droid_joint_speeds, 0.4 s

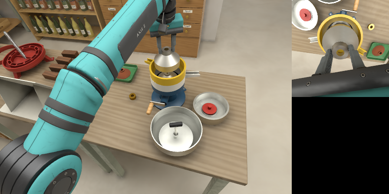R joints 19 23 59 0 98 -34, 835 -269 299, 0 0 -100, -26 97 0, 38. Camera 274 -343 721, 60 20 -78, 18 -98 -12

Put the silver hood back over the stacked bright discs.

[0.00, -0.02, 0.13, 0.00, -0.11, 0.00, 0.74]
